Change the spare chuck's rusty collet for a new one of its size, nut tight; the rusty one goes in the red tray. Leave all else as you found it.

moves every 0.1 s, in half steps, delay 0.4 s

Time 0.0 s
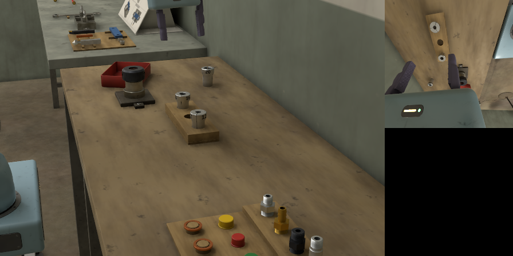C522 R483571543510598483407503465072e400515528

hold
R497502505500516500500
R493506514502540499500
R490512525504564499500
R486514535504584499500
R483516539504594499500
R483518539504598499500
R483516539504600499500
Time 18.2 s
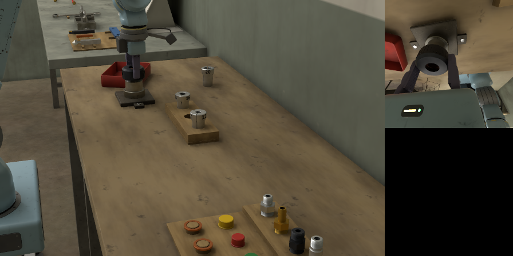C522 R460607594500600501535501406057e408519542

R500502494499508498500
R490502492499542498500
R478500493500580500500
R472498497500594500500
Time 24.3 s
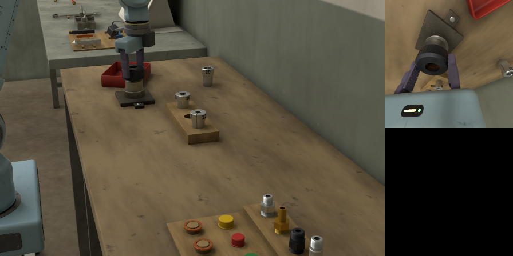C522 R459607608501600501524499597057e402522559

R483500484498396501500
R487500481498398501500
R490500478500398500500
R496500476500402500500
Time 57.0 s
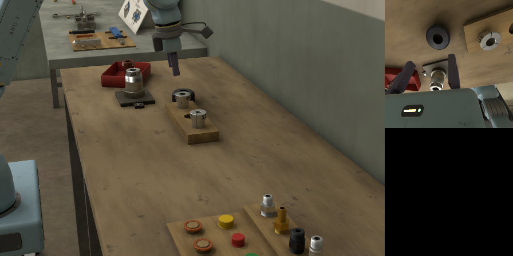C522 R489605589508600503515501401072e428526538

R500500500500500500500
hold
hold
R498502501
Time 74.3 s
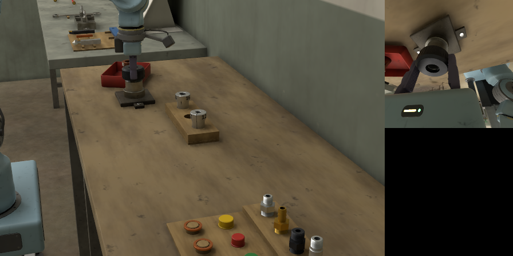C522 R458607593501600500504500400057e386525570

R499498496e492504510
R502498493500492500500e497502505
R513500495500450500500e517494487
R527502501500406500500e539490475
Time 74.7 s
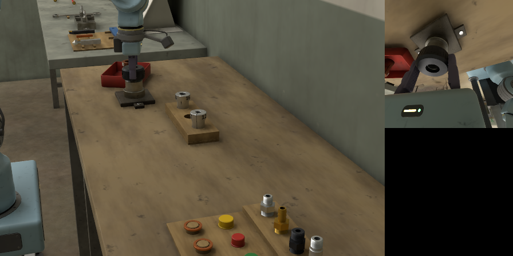C522 R458607593500600500503500400057e386525571

R532500510502390499500e543494476
R528498520502390499500
R521500525500390500500
R518500528500386500500
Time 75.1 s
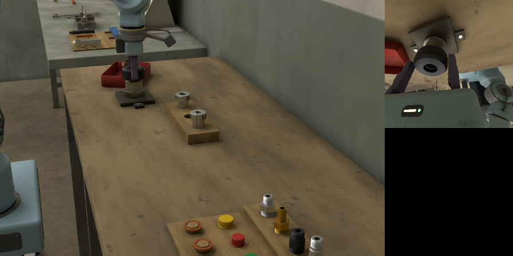C522 R461607593500600500539500408072e389524569

R510500530500386500500
R502498532500386500500
R495498534500388500500
R488500532500388500500
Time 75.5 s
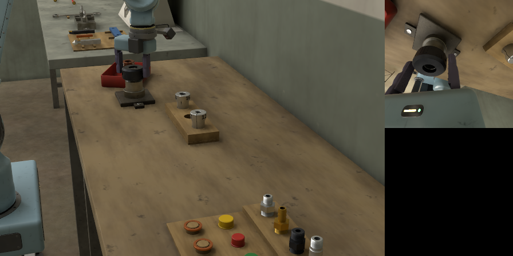C522 R466607598500600500595500470072e398524566

R480502528500386500500
R477500523500384500500
R471500516498386501500
R468500511498386501500
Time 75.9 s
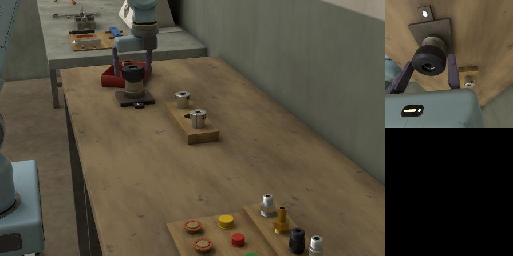C522 R465607605500600500585500553072e402524563

R466500505500384500500
R468500496501386502500
R470500487500388500500
R471500483500388500500
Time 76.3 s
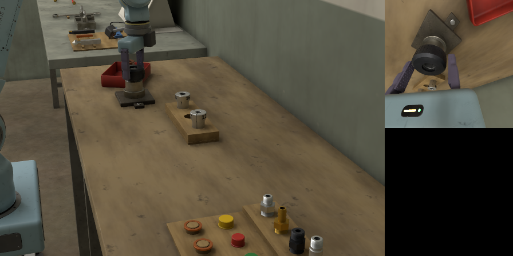C522 R459607609500600500512500599072e402523559

R476500479498392501500
R483500475498398501500
R489500472500402500500
R492500471501404502500
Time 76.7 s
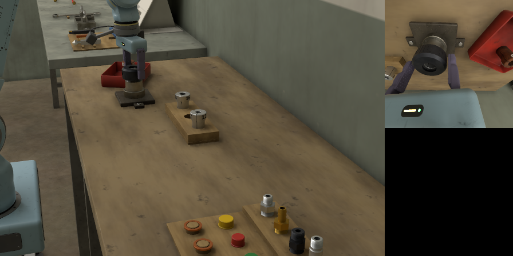C522 R452607607500600501433500574072e402520553

R499500473501404502500
R506500474500406500500
R507500473500408500500
R510500477498408501500
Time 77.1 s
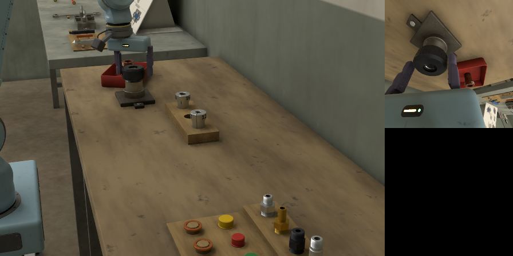C522 R449607601500600500400500507072e401518547

R517500479500410500500
R520500482500410500500
R521500486500414500500
R522500490500418500500
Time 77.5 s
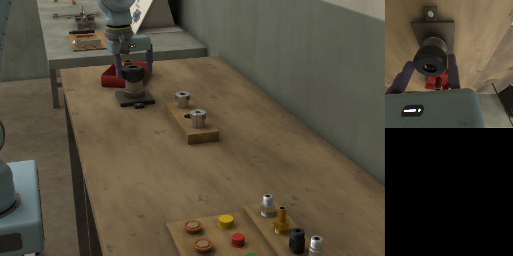C522 R451607596500600500420500440072e401517543

R525500493498416501500
R525500502498410501500
R525500508501408502500
R518500506501440502500
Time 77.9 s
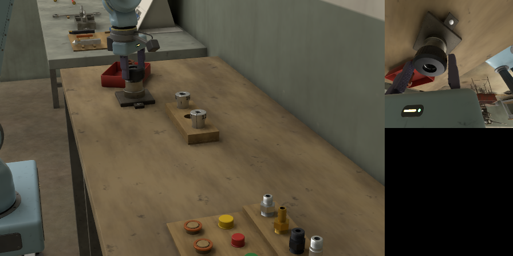C522 R456607592500600500474501403072e404517541

R507500502500478500500
hold
hold
R499500502500502500460
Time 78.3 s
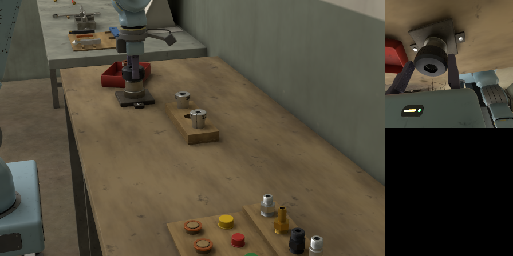C522 R461607593500600500533500406072e409519541

R495500505500508500460
R488500501500540500460
R481500499500576500460
R475500500500594500490
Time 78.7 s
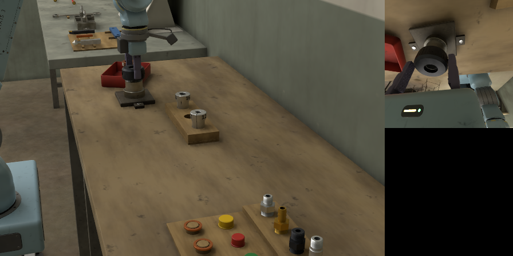C522 R461607593500600500534500406072e409519541

R476500504500596500490
R478500510500596500490
R479500514501594498500
R484500517501592498500
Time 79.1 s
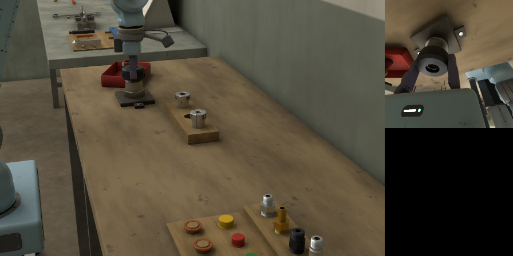C522 R457607593500600500487500401057e406518541

R487500520501594498500
R490500523501596498500
R494500526501596498500e492502523
R499500527501596498500
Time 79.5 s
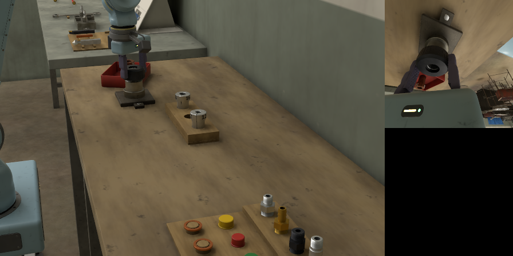C522 R452607596500600500425500434057e403518543

R503500528501596498500
R509500527501598498500
R515500525499600496500
R518500522499600496500
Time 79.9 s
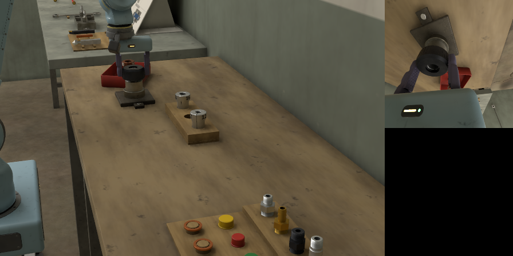C522 R450607600499600500400499501057e401518547

R524500521499602496500
R527500516499604496500
R530500511499608496500
R532500504499608496500
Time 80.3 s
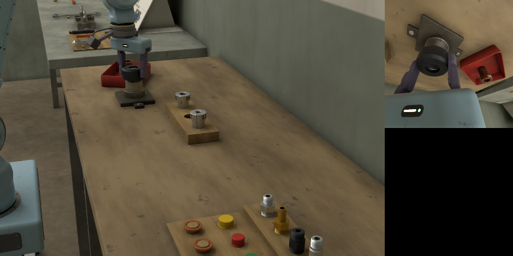C522 R452607605499600500429499570057e402520552

R532500498498610499500e497510530
R531500492498612499500
R529500486498614499500
R526498481498614499500
